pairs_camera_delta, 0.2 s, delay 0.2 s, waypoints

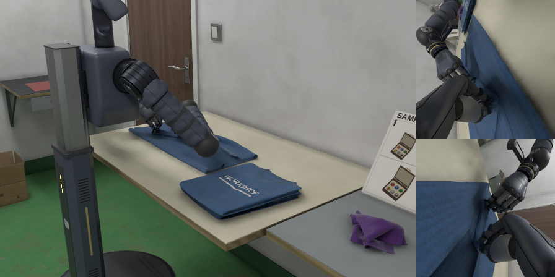R -130 -27 2117, 22 62 75, -82 -30 49, 0, tips 14 42 124, 21 55 126, 4 50 125, -13 54 123, -29 55 110. L -253 -47 2180, 40 71 58, -65 -23 73, 0, tips 14 -41 125, 21 -54 127, 4 -50 124, -13 -54 123, -28 -54 110. Base. Camera 1489, -2 -95 -32

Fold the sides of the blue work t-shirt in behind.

R: position x=+0 y=+0 z=+0 rotation rx=-0.3 ry=+0.1 rz=+0.1 grip=+29 thumb thumb_x=+1 thumb_y=-17 thumb_z=+1 index index_x=+0 index_y=+14 index_z=-1 middle middle_x=+0 middle_y=+17 middle_z=+0 ring ring_x=+1 ring_y=+13 ring_z=-1 little little_x=+1 little_y=+16 little_z=-1 | L: position x=+0 y=+0 z=+0 grip=+29 thumb thumb_x=+2 thumb_y=+16 thumb_z=+0 index index_x=+0 index_y=-15 index_z=-1 middle middle_x=+0 middle_y=-18 middle_z=+1 ring ring_x=+0 ring_y=-14 ring_z=-1 little little_x=+1 little_y=-17 little_z=-1 | base forward=+0 left=+0 turn_left=+0.0
